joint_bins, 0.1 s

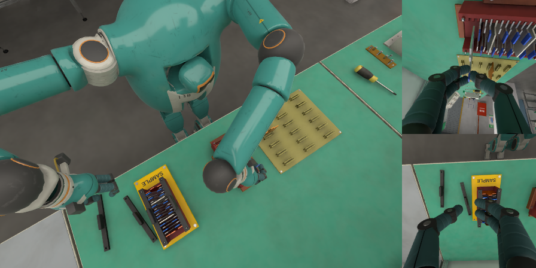R joints 80 104 -53 117 112 -98 -54, 341 -389 236, 0 0 -100, 0 100 0, 21, tips 0 -20 145, 12 18 147, -12 18 147. L joints 117 10 -104 60 -79 102 -114, 494 19 135, 11 60 -79, -99 5 -9, 0, tips 0 8 144, 12 -5 146, -12 -6 146. Torso joints 481. Base. Camera 500 -175 713, -32 17 -93, 53 85 -3

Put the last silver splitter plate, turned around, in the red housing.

128 128 128 128 128 128 128 44 128 128 128 128 128 128 128 128 128 126 127 127 128 127 127 129 0 128 128 128 128 128 128 128 128 128 128 128 128 128
